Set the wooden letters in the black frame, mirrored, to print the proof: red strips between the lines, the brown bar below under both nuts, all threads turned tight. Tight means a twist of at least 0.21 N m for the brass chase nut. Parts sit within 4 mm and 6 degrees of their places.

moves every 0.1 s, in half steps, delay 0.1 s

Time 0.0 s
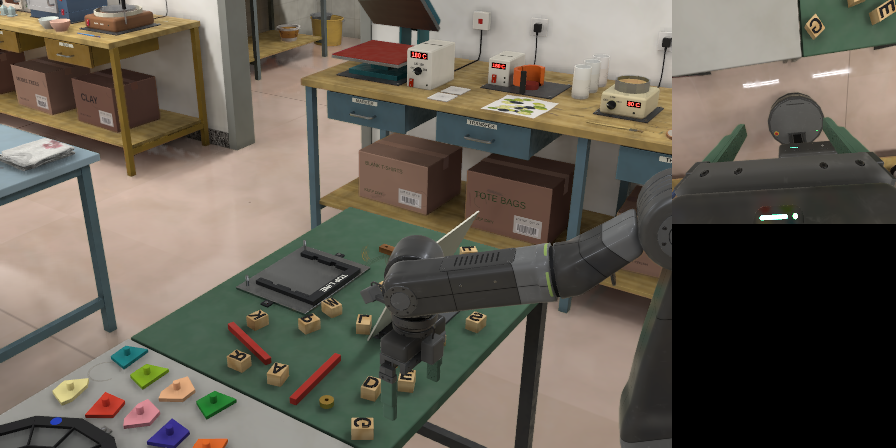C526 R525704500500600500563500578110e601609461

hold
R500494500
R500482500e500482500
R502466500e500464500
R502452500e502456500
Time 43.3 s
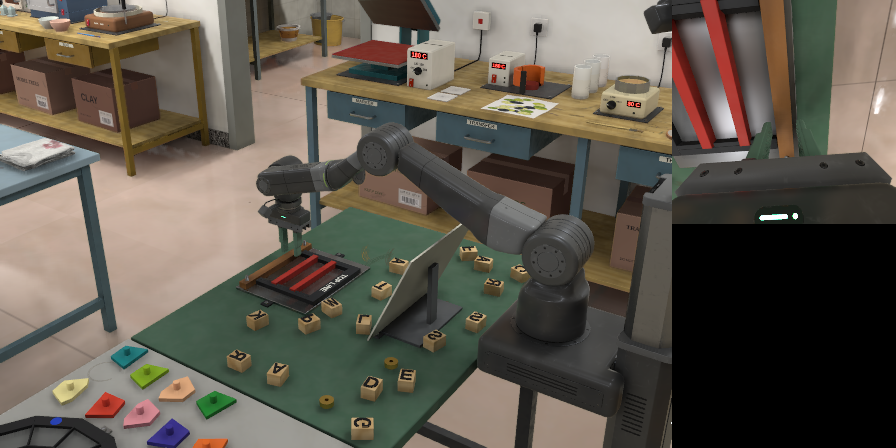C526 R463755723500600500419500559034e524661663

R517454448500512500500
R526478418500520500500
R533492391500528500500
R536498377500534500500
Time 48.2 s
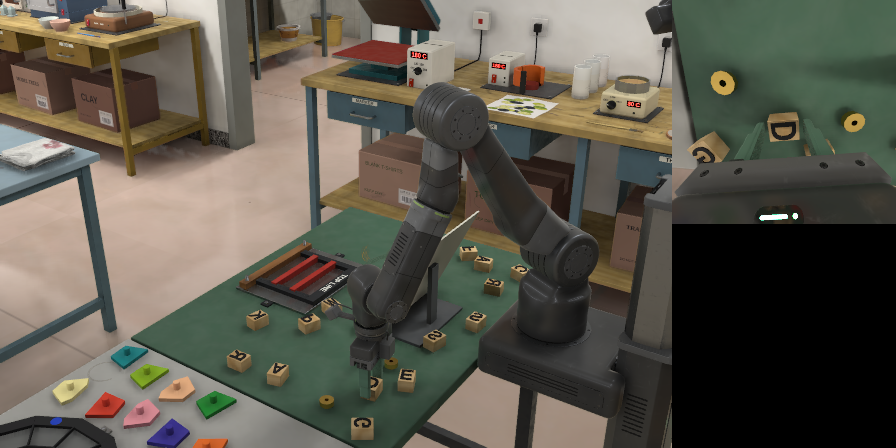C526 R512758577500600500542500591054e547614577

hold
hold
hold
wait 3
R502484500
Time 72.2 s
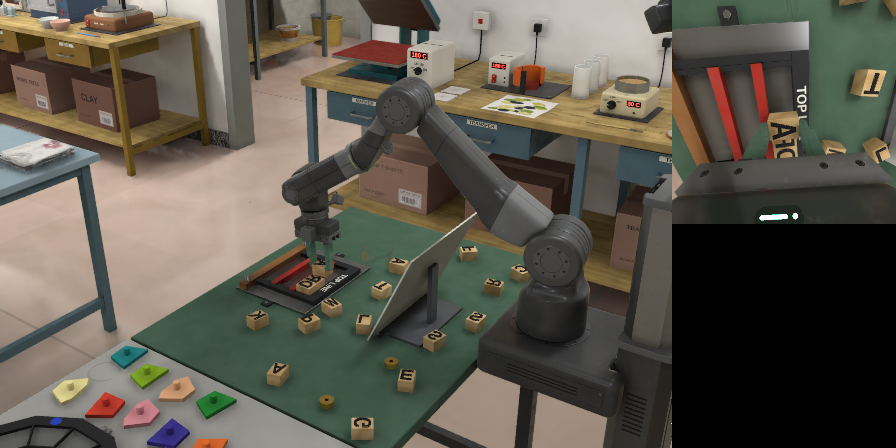C526 R484750689509599494581489442041e533630646

R499512496
R498506500
R498504501
R500506500503500505500
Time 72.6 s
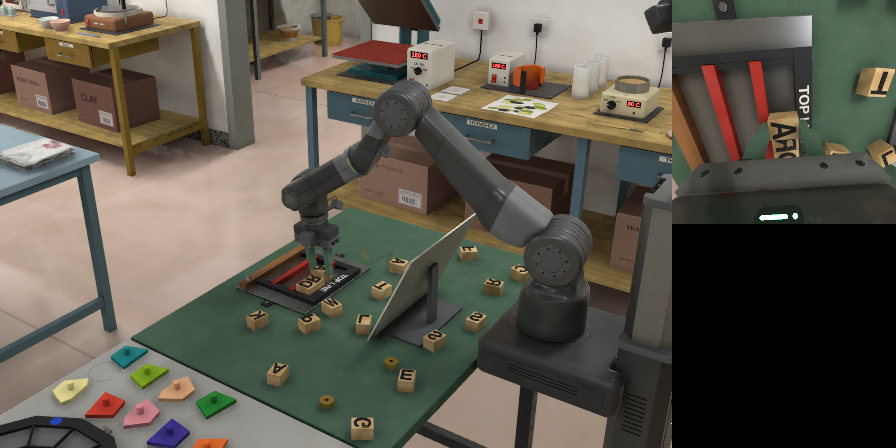C526 R484753688509599494581490442041e532632647

R502508499506500510500
R502508499508500510500
R502510499506500510500
R502510499504500507500
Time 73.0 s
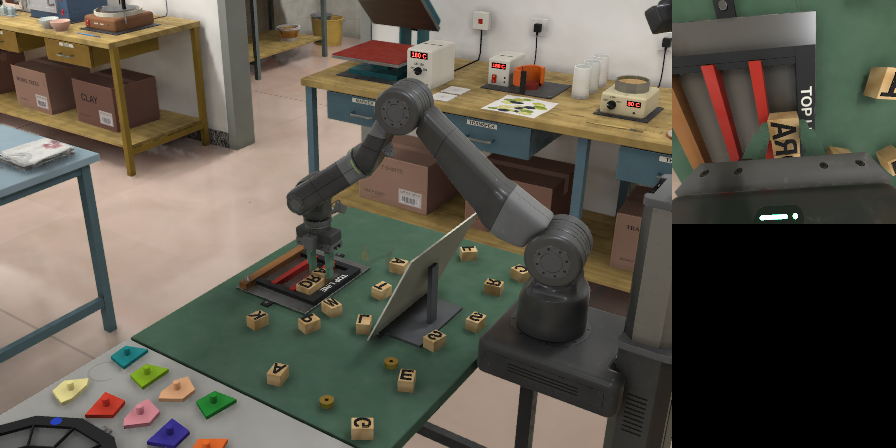C526 R484755688503600498581497441041e532631646

R502508499
R502504499502500500500
hold
hold
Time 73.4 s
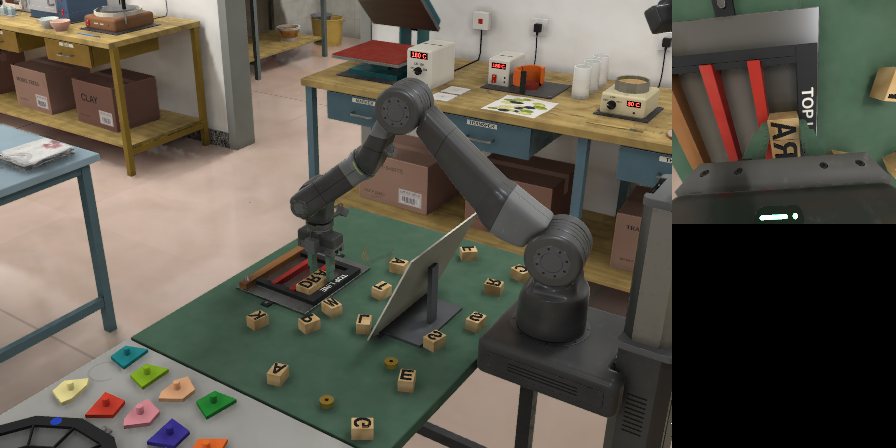C526 R484756688500600500581500441041e532630646

R502500499500500500510
R502500499500500500508
hold
hold
hold
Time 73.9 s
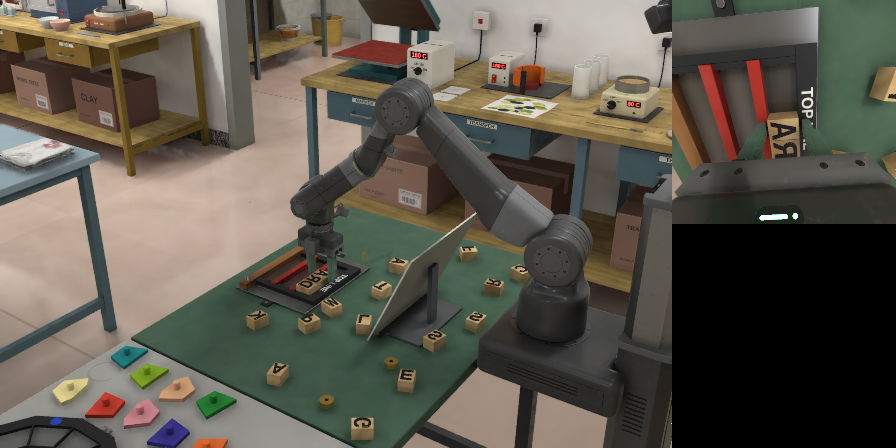C526 R484756688500600500581500441051e532630646

hold
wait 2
R502486500
R502474499
R503460486500504500500
